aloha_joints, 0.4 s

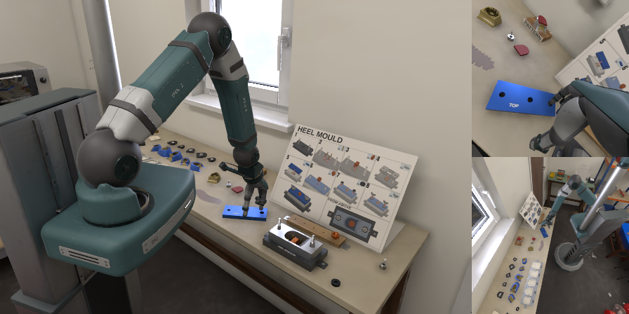R joints -69 48 117 -8 -1, 209 440 48, -8 -24 -97, 33 91 -25, 53, tips 15 0 124, 16 92 126, 6 44 74. Torso joints 730. Base. Camera 479 -449 682, -31 85 -43, 94 34 -2
[-1.212, 0.845, 2.038, -0.135, -0.016, 0.55, 0.015, 0.000, 0.124, 0.016, 0.092, 0.126, 0.006, 0.044, 0.074, 0.730, 0.000, 0.000, 0.000]

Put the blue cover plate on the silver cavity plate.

[-1.270, 0.816, 2.100, -0.285, -0.170, 0.55, 0.015, 0.001, 0.124, 0.015, 0.092, 0.125, 0.006, 0.044, 0.074, 0.730, 0.000, 0.000, 0.001]
